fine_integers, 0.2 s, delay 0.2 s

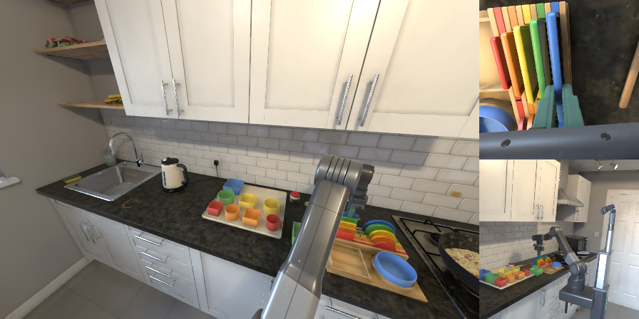R 652 -331 133, -2 -1 -100, 100 -5 -2, 8. Base. Camera -78 23 691, 88 25 -40, 27 -96 0
65227,-33055,13282,-22757,-21544,407,769,0,0,0

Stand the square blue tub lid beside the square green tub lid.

65214,-33094,13273,-22743,-21517,413,2269,-1,5,0
